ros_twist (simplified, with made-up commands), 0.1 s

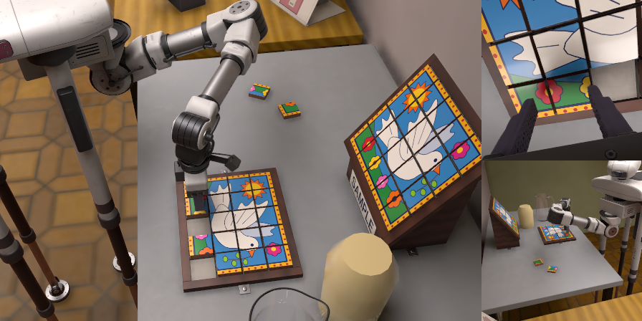R 316 -370 55, 3 9 -100, -32 -94 -9, 59. Base. Camera 89 -1083 960, 29 62 -73, 90 -43 -1

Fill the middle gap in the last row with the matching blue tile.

twist: {linear: {x: 0.170, y: 0.166, z: 0.039}, angular: {x: -0.04, y: 0.02, z: -0.29}}
gripper: {position: 0.059}
cmd_vel: {linear: {x: 0.000, y: 0.000}, angular: {z: 0.00}}
